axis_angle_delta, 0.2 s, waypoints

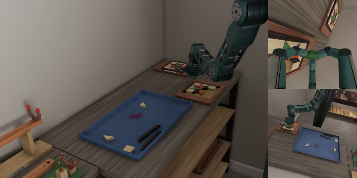R 462 -418 96, 24 -73 -64, -14 -68 72, 30, tips 0 -24 137, 19 11 136, -20 12 137. Base. Camera -191 1090 791, 53 -73 -43, -82 -57 -5

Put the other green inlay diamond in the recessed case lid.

position: -3.0 -1.7 -1.1; rotation: 0.36 -0.34 -0.87 21.8; gripper: 2.6; thumb: 0.0 0.2 -0.1; index: -0.1 -0.2 0.0; middle: 0.2 -0.3 -0.1
base: 0.0 0.0 0.0
